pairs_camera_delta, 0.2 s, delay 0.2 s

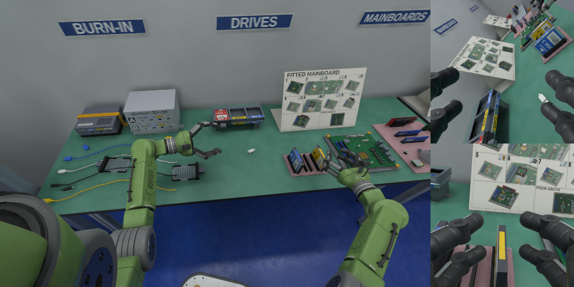R 470 48 737, -7 -61 79, 99 -16 -3, 34, tips 18 -25 146, 18 25 147, -18 25 147, -18 -25 147. L -1 -20 715, 95 -18 27, 13 97 20, 82, tips 18 49 146, 18 -49 147, -18 -49 147, -18 49 147. Base. Camera 1584, 0 -65 -76

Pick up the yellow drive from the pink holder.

R: position x=+10 y=+51 z=+9 rotation rx=-14.3 ry=-2.9 rz=+2.6 grip=-1 thumb thumb_x=+0 thumb_y=+0 thumb_z=+0 index index_x=+0 index_y=+1 index_z=+0 middle middle_x=+0 middle_y=+1 middle_z=+0 ring ring_x=+0 ring_y=-1 ring_z=+0 | L: position x=-27 y=+24 z=-5 rotation rx=-1.9 ry=-2.4 rz=+14.6 grip=+1 thumb thumb_x=+0 thumb_y=+0 thumb_z=+0 index index_x=+0 index_y=+0 index_z=-1 middle middle_x=+0 middle_y=+0 middle_z=-1 ring ring_x=+0 ring_y=+0 ring_z=-1
